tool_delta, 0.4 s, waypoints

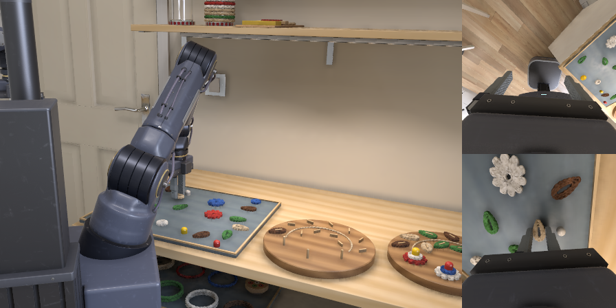R -165 552 1412, 0 100 -1, 52 1 85, 26. L -593 291 1271, 0 100 0, 97 0 23, 110. Base. Camera 582, 0 28 96, 100 -2 0

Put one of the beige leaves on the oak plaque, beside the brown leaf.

R448498447500500496494 L500500500500500500500 B500500500
